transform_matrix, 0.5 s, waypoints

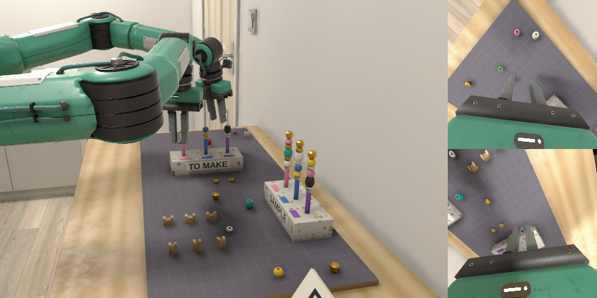R 575 45 137, 0 0 -100, -94 34 0, 14. L 721 320 103, 17 11 -98, 57 -82 0, 32. Base. Camera 497 -869 450, 19 92 -35, 98 -20 0
right matrix: -0.343 -0.939 -0.001 0.575 -0.939 0.343 -0.001 0.045 0.001 0.000 -1.000 0.137; gripper: 0.014
left matrix: 0.808 0.566 0.167 0.721 0.555 -0.825 0.111 0.320 0.201 0.003 -0.980 0.103; gripper: 0.032
base: 0.000 0.000 0.000

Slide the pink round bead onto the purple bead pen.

right matrix: 0.080 -0.997 0.000 0.653 -0.997 -0.080 -0.001 0.143 0.001 0.001 -1.000 0.215; gripper: 0.010
left matrix: 0.816 0.565 0.124 0.803 0.559 -0.825 0.083 0.413 0.149 0.001 -0.989 0.062
